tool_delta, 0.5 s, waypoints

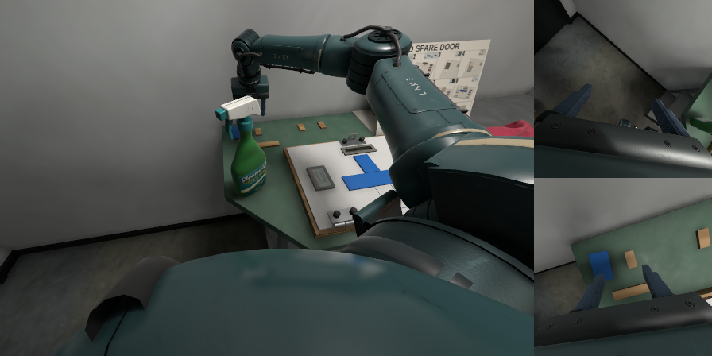R -53 330 590, -2 97 24, 99 -1 12, 66. L -448 108 80, -30 88 36, 78 1 63, 105. Base. Head -31 49. Camera 418, 0 76 65, 100 0 0

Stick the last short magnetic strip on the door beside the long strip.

R500442534501501501500 L500500500500500500500 B500500500
